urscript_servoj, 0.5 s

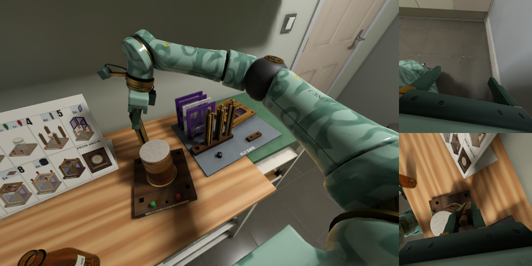R joints 99 19 -83 76 -112 95 -51, 568 -22 1040, 6 33 -94, 98 -20 -1, 26. L joints -5 26 -55 40 70 -64 17, -97 336 468, -71 -1 -71, 12 98 -13, 110. Torso joints 311. Base. Head -27 44. Camera 150 -37 1350, 64 -32 -70, -45 -89 0
servoj([1.7298, 0.3270, -1.4428, 1.3223, -1.9547, 1.6643, -0.8818]) # right
rq_move(196) # right
servoj([-0.0880, 0.4463, -0.9554, 0.7016, 1.2201, -1.1121, 0.3015]) # left
rq_move(0) # left
set_torso([0.311])
set_base([0.000, 0.000, 0.0000])
set_head([-0.4649, 0.7725])

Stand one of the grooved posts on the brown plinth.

servoj([1.6764, 0.1968, -1.4624, 1.2081, -1.9706, 1.5948, -0.8866]) # right
rq_move(219) # right
